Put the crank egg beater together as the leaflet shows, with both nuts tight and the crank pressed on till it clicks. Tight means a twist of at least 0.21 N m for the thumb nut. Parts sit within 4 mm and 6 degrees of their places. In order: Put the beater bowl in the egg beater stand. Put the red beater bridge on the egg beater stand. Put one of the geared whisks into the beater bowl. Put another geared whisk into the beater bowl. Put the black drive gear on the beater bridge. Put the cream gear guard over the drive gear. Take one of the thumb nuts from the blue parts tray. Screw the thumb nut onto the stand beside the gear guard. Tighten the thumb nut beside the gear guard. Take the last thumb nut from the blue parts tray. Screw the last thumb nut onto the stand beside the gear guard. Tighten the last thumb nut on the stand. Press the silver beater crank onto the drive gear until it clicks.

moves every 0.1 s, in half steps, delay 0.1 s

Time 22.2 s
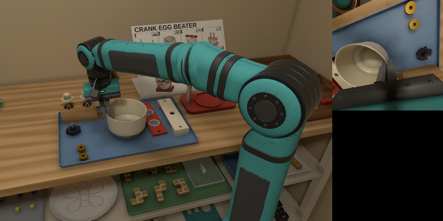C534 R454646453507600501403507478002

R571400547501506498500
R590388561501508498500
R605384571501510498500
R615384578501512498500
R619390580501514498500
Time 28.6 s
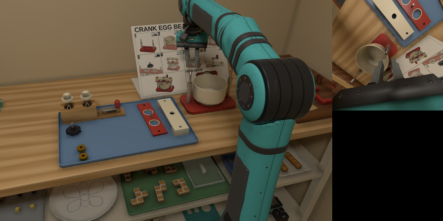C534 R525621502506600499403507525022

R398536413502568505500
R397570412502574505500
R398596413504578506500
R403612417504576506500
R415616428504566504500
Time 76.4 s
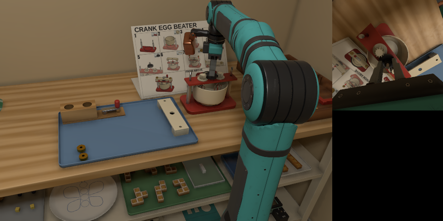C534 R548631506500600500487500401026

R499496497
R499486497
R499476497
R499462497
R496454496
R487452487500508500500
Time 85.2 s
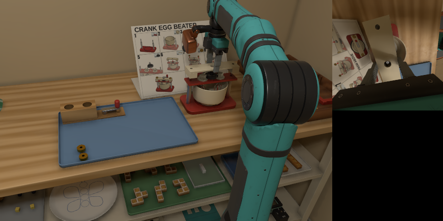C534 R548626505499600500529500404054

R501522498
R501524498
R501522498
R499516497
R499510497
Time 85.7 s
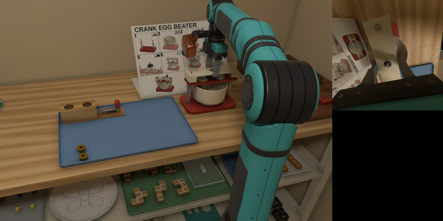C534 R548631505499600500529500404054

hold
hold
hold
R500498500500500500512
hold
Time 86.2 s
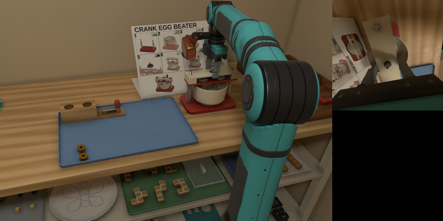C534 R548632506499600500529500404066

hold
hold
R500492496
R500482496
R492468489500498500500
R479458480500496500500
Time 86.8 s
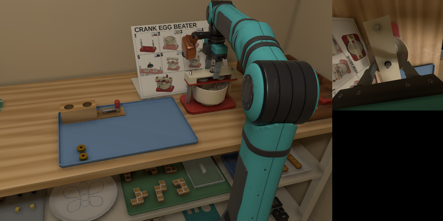C534 R547629505499600500530500404066

R455454461500492500500
R428454439500486500500
R402458419500478500500
R385468404500470500500
R375482397500462500500
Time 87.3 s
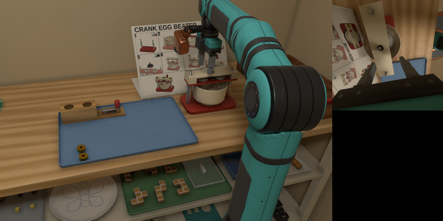C534 R535622496500600500538500407066

R372496393500452500500
R371510392499444502476
R371522392499438502500
R371534392499432502500
R371542392499430502500
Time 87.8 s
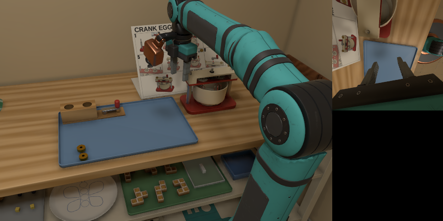C534 R509623475500600501568500427042

R371550392499428502500
R371556392499428502500
R371558392499428502500
R371562392499430502500
R371564392497430501500
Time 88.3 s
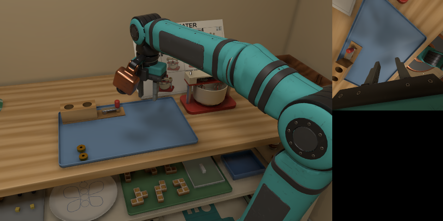C534 R483633453501600501595500469042

R369566391497434501500
R371564392497438501500
R371562392499444502500
R379560399499452502500
R390556407499460502500
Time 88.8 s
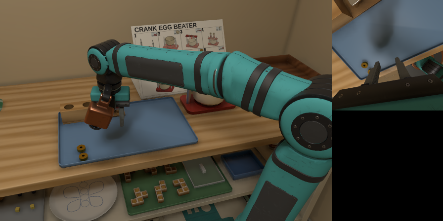C534 R454648430501600501599499515042

R409550423498470504500
R431544441496480503500
R454536459497488501500
R474526476499492502500
R488516487499496502500
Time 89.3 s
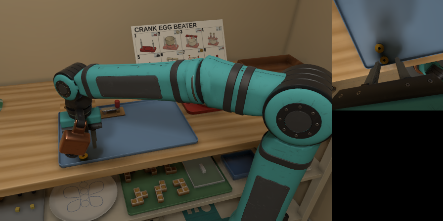C534 R440657418501600500595499530042

hold
R501502498
hold
hold
hold
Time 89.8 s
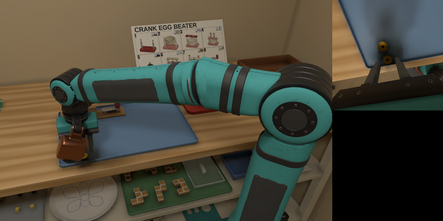C534 R439658418500600500595500531042

hold
hold
R503496499
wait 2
R503510499
R503522499
R503530499
R501530498
R501522498
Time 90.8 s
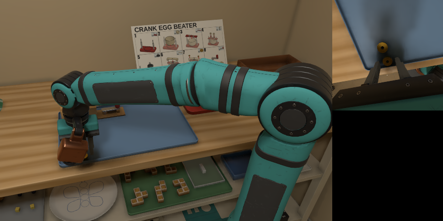C534 R439662418500600500595500531042

R501514498
hold
hold
hold
R503498499500500500473
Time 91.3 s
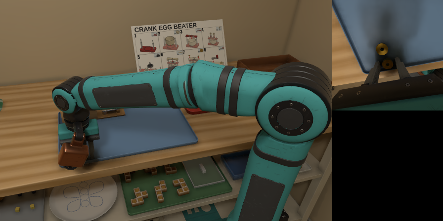C534 R439664418500600500595500531042

hold
hold
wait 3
R503488499
R506478501
R520466510
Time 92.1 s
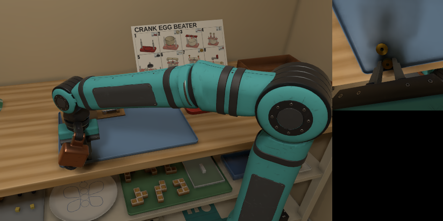C534 R439663418500600500595500531026

R537456523500502500500
R568448548500504500500
R595444568500506500500
R620442585502508501500
R634438594503512499500
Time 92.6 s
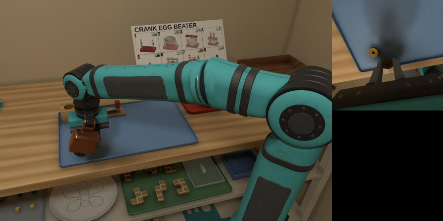C534 R450655426499600499596501528026

R641436598503514499500
R642436601502518496500
R642436601501522498500
R642436601502526496500
R644436602501528498500
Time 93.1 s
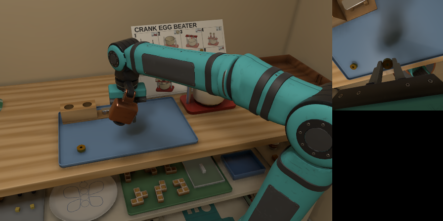C534 R481641448499600499599501515026

R644438602502530496500
R644438602502532496500
R644442602502534496500
R642444601501534498500
R642448601501534498500
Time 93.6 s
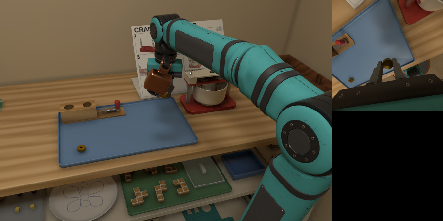C534 R507630467499600499600501496026

R644452602501532498500
R644458602502530496500
R643466603502528496500
R642472601502526496500
R642482601501522498500
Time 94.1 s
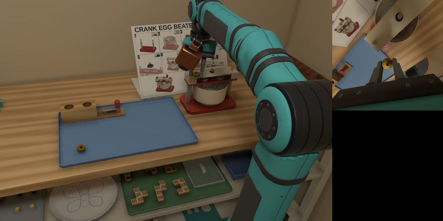C534 R535621488499600499597501475026

R640490600501518498500
R630500593501514498500
R617508584502512496500
R592514566
R568518548501506498500
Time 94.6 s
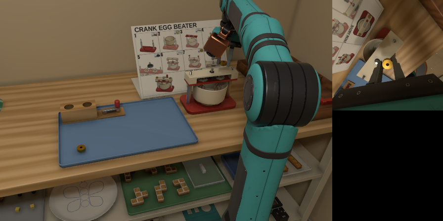C534 R563621508499600500593501463026

R541516530
R521516515
hold
hold
hold
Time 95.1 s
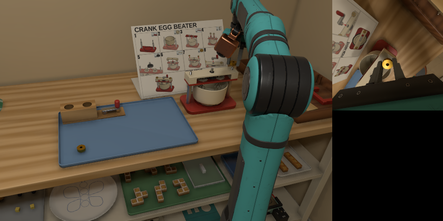C534 R569624512500600500592500462026

hold
hold
hold
hold
R497498496
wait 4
R498498499
R498500499
R499506497
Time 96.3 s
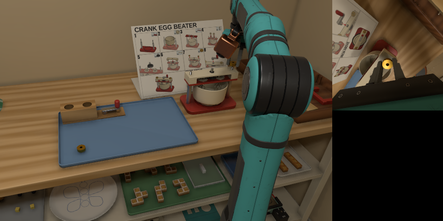C534 R569624512500600500592500462026

R499510497
R499512497
R499512497
R499512497
R499512497
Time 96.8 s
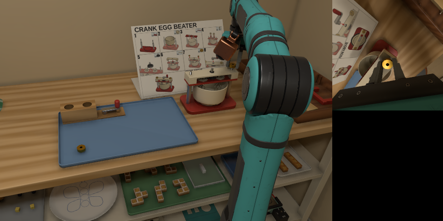C534 R569627512500600500592500462026

R498512499
R498512499
R499498497
hold
hold
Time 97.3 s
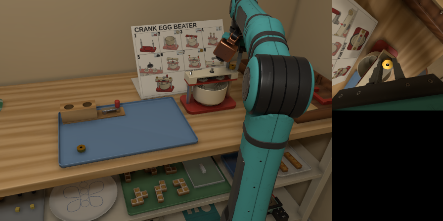C534 R569628512500600500592500462026

hold
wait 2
R498498499500546500500
R498498499500590500500
R498498499500628500500
R498498499500640500500
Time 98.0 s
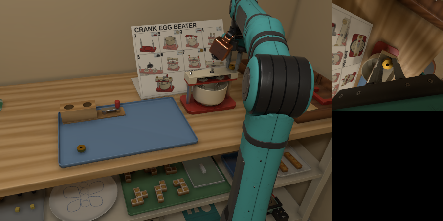C534 R569628512500600500564500423026

R498498499500644500500
R499498497500644500500
R499498497500644500500
R499498497500644500500
R499498497500644500500
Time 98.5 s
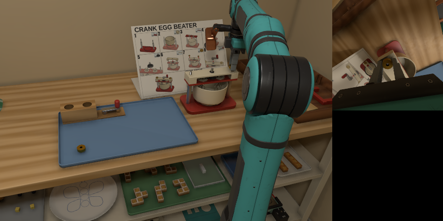C534 R569628512500600500477500403026

R499498497500644500500
R499498497500644500500
R499498497500644500500
R499498497500644500500
R499498497500644500500
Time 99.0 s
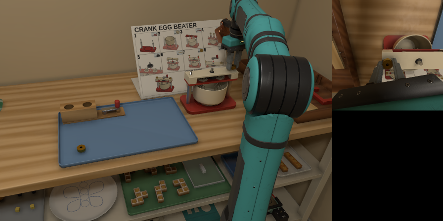C534 R569628512500600500405500469026

R499498497500644500500
R499498497500644500500
R499498497500646500500
R499498497500646500500
R497498496500644500500
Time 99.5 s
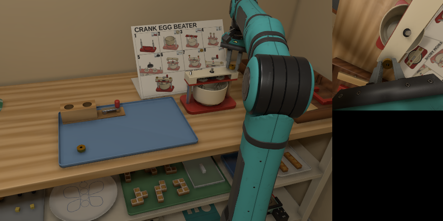C534 R569628512500600500424500565026

R496498498500644500500
R496498498499644502500
R496498498499644502500
R498498499499644502500
R498498499500644500500
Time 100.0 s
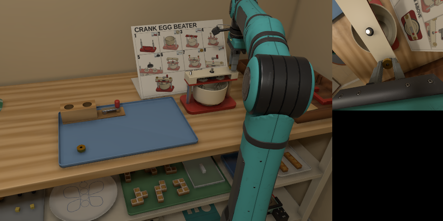C534 R569628512500600500516500599026

R498498499500644500500
R498498499499644502500
R498498499499644502500
R498498499499638502500
R498498499500600500500
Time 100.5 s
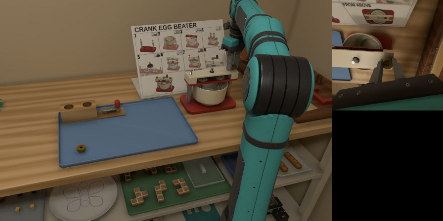C534 R569628512500600500596500530026

R498498499500548500511
R498498499500474500500
R498498499499414502500
R499498497500376500500
R499498497502360501500
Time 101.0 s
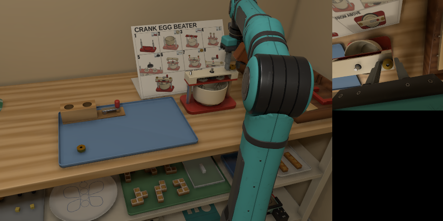C534 R569628512500600500586500551037

R499498497502356501500
R499498497500354500500
R499498497501354498500
R499498497501354498500
R499496497500354500500
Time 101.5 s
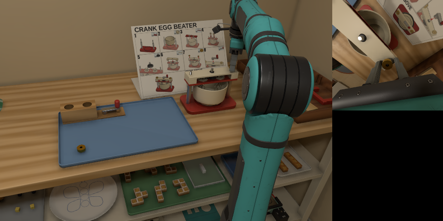C534 R569628512500600500500500600037

R499496497500354500500
R499496497502354501500
R499498497502356501500
R499498497502356501500
R499498497501356498500
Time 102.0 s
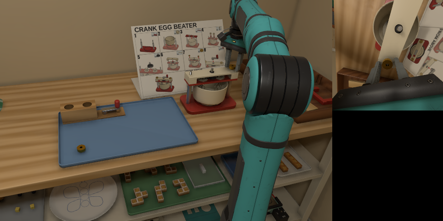C534 R569628512500600500414500552037

R499498497501354498500
R499496497502354501500
R499498497502354501500
R499498497500354500500
R499498497500354500500
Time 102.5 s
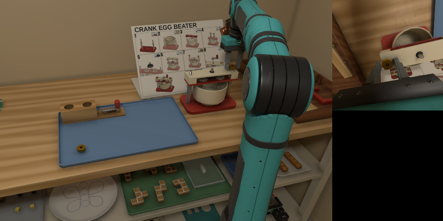C534 R569628512500600500417500444037

R499496497500354500500
R501496498500356500500
R501496498500356500500
R498498499500356500500
R498498499500354500500
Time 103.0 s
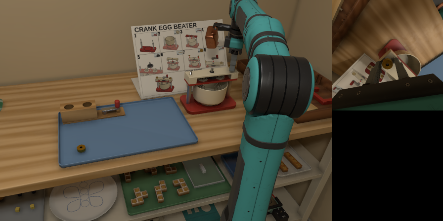C534 R569628512500600501506501400037

R499498497500354500500
R499498497500354500500
R499498497500354500500
R499498497500362500500
R499498497500400500500
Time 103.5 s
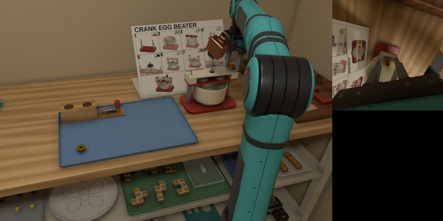C534 R568628512499600501583501445037

hold
hold
hold
hold
hold
R498498499500546500478
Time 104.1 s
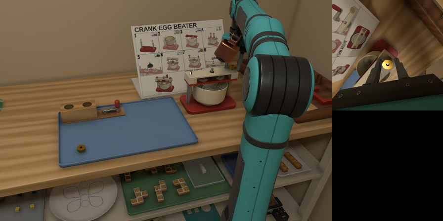C534 R569628512499600500594501466037

R498498499500592500500
R499498497500628500500
R498498499500640500500
R498498499500644500500
R499498497500646500500
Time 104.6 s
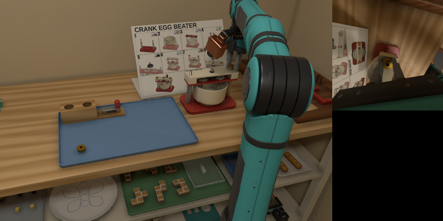C534 R569628512500600500551501414025

R499498497500646500500
R499498497500646500500
R499498497500646500500
R499498497500646500500
R499498497500646500500
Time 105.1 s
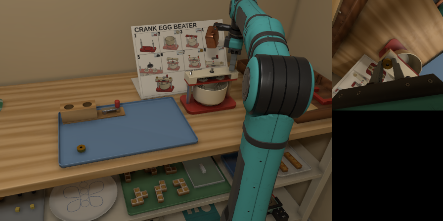C534 R569628512500600500452500412025

R499498497499646502500
R499498497500646500500
R499498497500646500500
R499498497500644500500
R499498497500644500500
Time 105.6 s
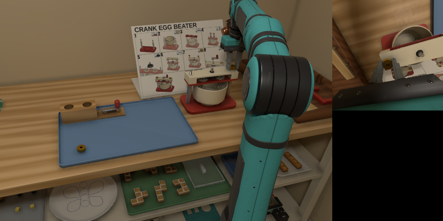C534 R569628512500600500400500507025

R499498497500646500500
R499498497500646500500
R499498497500646500500
R499498497500646500500
R499498497500646500500
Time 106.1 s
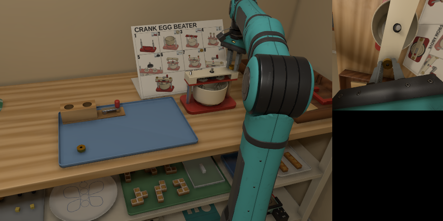C534 R569628512500600500446500584025

R496498498500646500500
R496498498500646500500
R498498499500644500500
R498498499500644500500
R498498499500646500500
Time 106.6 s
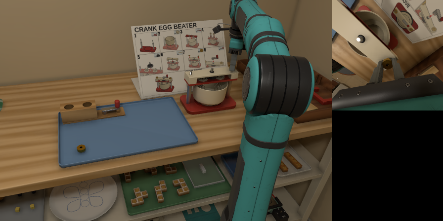C534 R569628512500600500554500584025

R498498499500646500500
R498498499500638500500
R498496499500600500500
R498496499500548500512
R498496499502474501500
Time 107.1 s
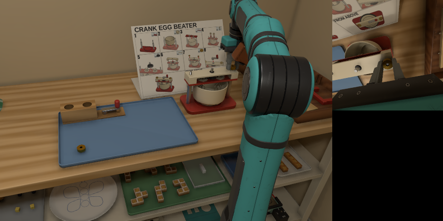C534 R569628512500600500598500519027

R499498497502414501500
R499498497500376500500
R499498497500360500500
R499498497500356500500
R499498497500354500500
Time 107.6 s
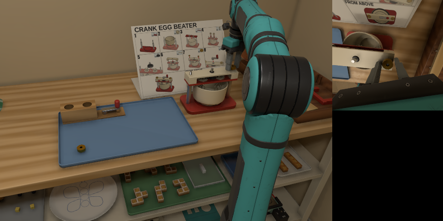C534 R568628512499600500567501575037

R499498497501354498500
R499498497503354499500
R499496497503354499500
R499496497502354501500
R499496497500356500500
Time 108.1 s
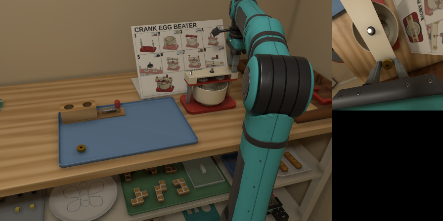C534 R569628512500600500460500592037

R499498497500356500500
R499498497501356498500
R499498497502354501500
R499498497502354501500
R499498497502354501500
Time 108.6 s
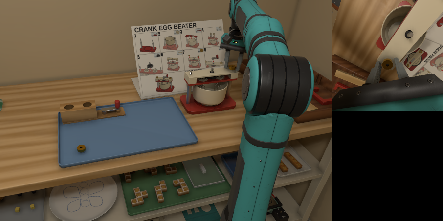C534 R569628512500600500401500513037

R499498497500354500500
R499496497500354500500
R498496499500354500500
R501496498502354501500
R499498497502356501500
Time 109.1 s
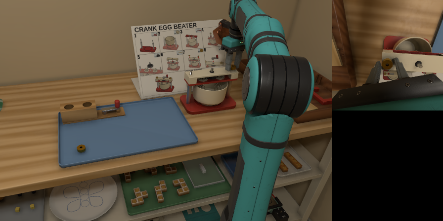C534 R568628512500600500431500428037

R499498497500356500500
R499498497500356500500
R500498500500354500500
R501498498500354500500
R499498497500354500500
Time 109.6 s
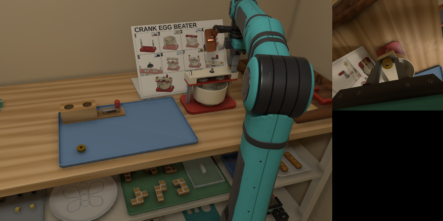C534 R569628512500600500526501404037

R499498497500354500500
R499496497500362500500
R498496499500400500500
hold
hold
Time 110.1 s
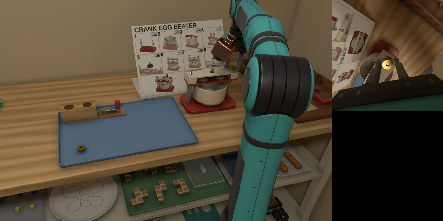C534 R569628512499600500593501462037

R499498497
hold
R499498497501500498500
hold
R499498497
